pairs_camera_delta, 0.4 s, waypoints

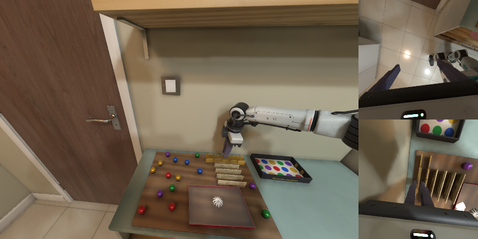R 245 177 634, 1 81 59, -8 58 -81, 14. L -445 312 126, 0 87 50, 93 -18 31, 128. Base. Head -21 30. Camera 530, 0 -87 -50

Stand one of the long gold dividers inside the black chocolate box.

R: position x=-1 y=+14 z=+10 rotation rx=+0.0 ry=+0.4 rz=+0.2 | base forward=+0 left=+0 turn_left=+0.0 | head pan=+0.1 tilt=+0.0
